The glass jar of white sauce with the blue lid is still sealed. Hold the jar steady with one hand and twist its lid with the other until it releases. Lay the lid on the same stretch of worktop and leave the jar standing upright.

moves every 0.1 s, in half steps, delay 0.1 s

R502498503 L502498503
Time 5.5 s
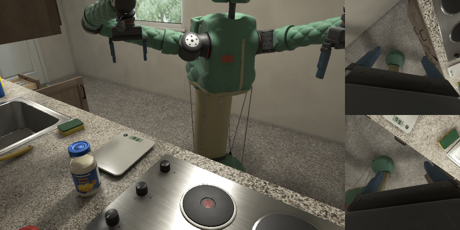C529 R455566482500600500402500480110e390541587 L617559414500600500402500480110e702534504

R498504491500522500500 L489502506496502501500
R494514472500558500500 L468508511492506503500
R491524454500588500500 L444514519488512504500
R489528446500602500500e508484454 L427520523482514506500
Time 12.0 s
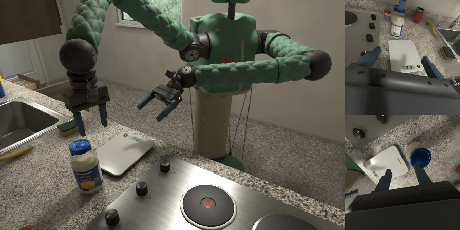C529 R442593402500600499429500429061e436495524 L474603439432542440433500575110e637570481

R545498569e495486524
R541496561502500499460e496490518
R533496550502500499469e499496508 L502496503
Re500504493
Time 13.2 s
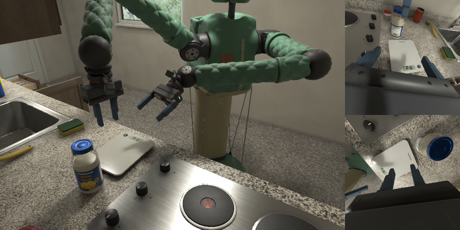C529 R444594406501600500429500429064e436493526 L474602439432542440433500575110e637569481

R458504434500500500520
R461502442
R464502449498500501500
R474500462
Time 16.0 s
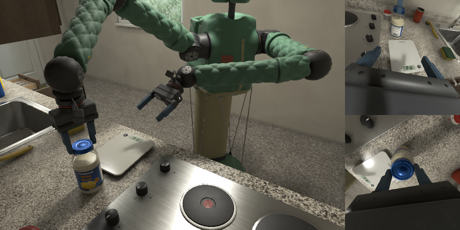C529 R432602388500600500429500429059e440505510 L474602439432542440433500575110e637569481

R502488503498500501490e502522479
R502472503
R502456503
R505450504
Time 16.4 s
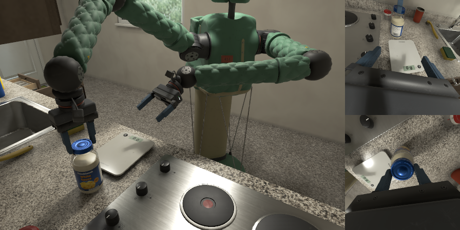C529 R432601388499600500429500429059e439505511 L474603439432542440433500575110e637569481

R504456505
hold
hold
hold
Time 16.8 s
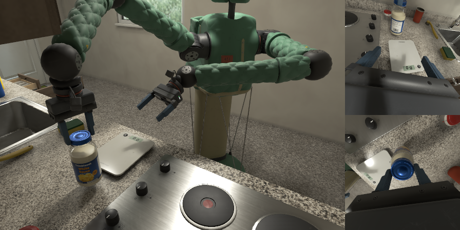C529 R432594388499600500429499429059e440503512 L474602439432542440433500575110e637569481

hold
hold
R504488505
R505486506
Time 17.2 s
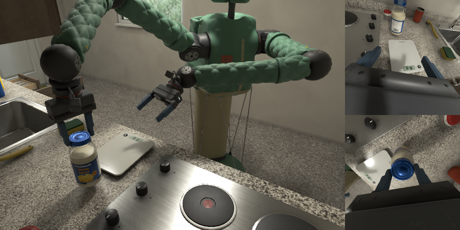C529 R432594388499600500429500429059e440503512 L474603439432542440433500575110e637569481

hold
hold
hold
R509492516
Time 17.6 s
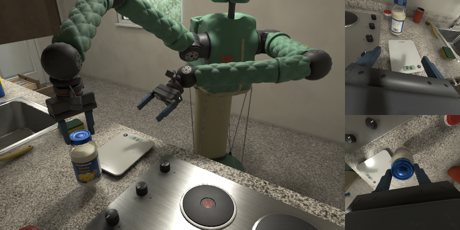C529 R432594388499600500429499429059e440502512 L474602439432542440433500575110e637569481

R519492528
R528490544
R537488555
R544488567
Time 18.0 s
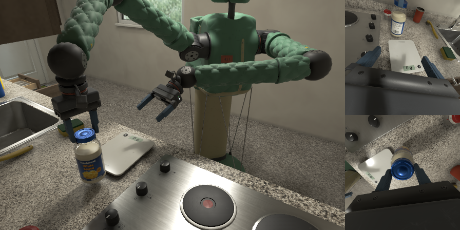C529 R436594394499600500429499429059e438498519 L474603439432542440433500575110e637569481

R550490575
R548492574e491488524
R548492569
R541492561
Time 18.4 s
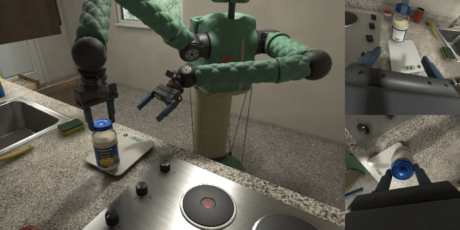C529 R446594408499600500429499429059e436491530 L474602439432542440433500575110e637569481

R539492555
R533492550
R527490542
R524490535
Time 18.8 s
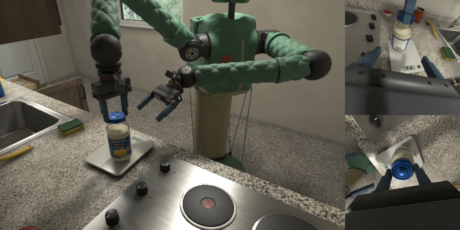C529 R453594419499600500429499429059e436486537 L474602439432542440433500575110e637569481

R519492528
R510492517
hold
hold
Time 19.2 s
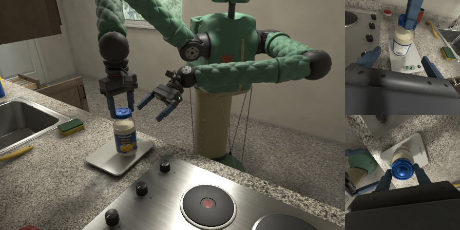C529 R456594423499600500429499429059e436485539 L474602439432542440433500575110e637569481

hold
hold
R502490503500500500500
L496500498
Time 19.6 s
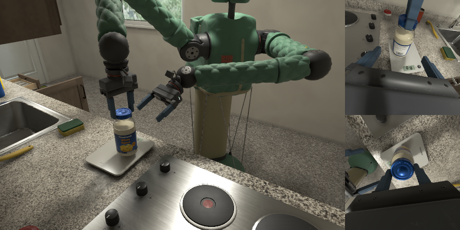C529 R456594423499600500429500429059e436485539 L474603439432542440433500575110e637569481

L482506486
L467516473
L455522461
L449524456
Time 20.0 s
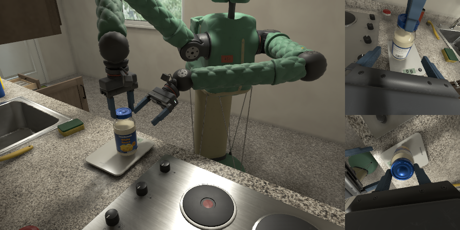C529 R456594423500600500429500429059e436485539 L467606433432542440433500575110e630571481

L450524457
L457522463
L463518468
L471514475
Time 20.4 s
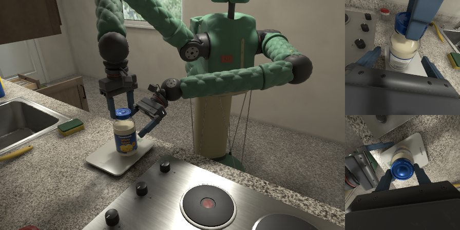C529 R456594423500600500429500429059e436485539 L457611424432542440433500575110e619574483

L478512481
L486508488
hold
hold
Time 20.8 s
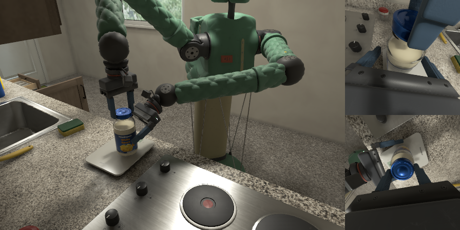C529 R456594423500600500429500429059e436485539 L453614421432542440433500575110e614576483

hold
L504496502500500500460
L502496503500500500460
L502496503500500500460
L501496504500500500460
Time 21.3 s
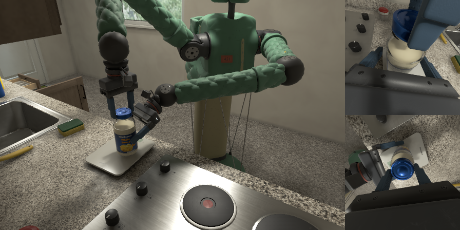C529 R456594423500600500429500429059e436485539 L454614421432542440433500575079e614576483

L501496504500500500490
L502496503498500501490
L502496503497500500490
hold
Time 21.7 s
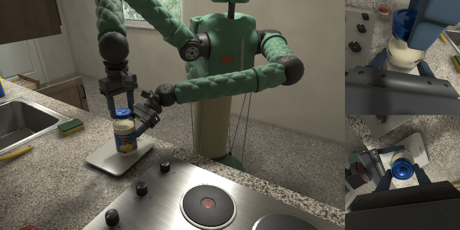C529 R456594423499600500429499429059e437484539 L454614421432542440433500575075e614576483

L501496504500500500500
hold
hold
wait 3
R502492503500478500500
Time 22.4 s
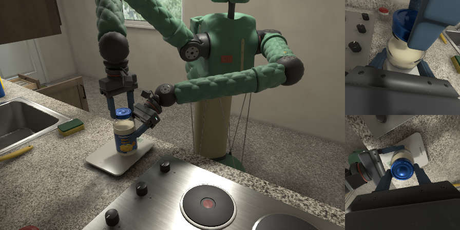C529 R456594423499600500429500429059e437484539 L454614421432542440433500575075e614576483

R502492503500452500500
R501492504500418500500e446564485
R501492504500392500500
R501492504502380499500
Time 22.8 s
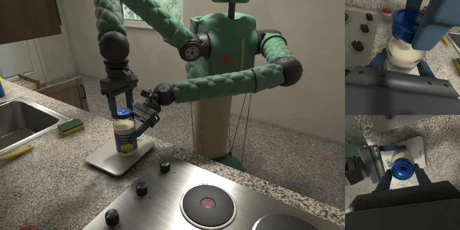C529 R456593423499600500451499413059e432489540 L454613421436542436430500571075e613577484

R504492502502378499500
R507490502499384498500
R505490504499388498500
R504490505499388498500
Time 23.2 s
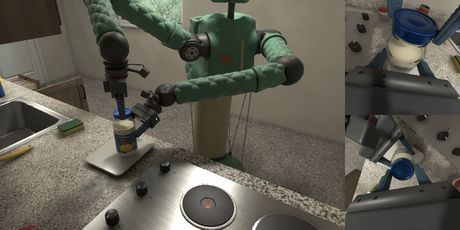C529 R456593423499600500542500409059e418504541 L454614421432542439433500574075e614576483

R502490503500388497500
R502490503500388497500e472562479
R504490502500388497500e474560479
R505490504500390497500 L502498503
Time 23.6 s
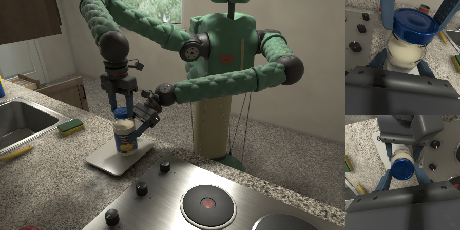C529 R455593423499600500591500459059e413513541 L454614421433543439433500574075e614575483

R505488504500386497500
R504488505500388497500
R504488505500388497500
R504488505500388497500
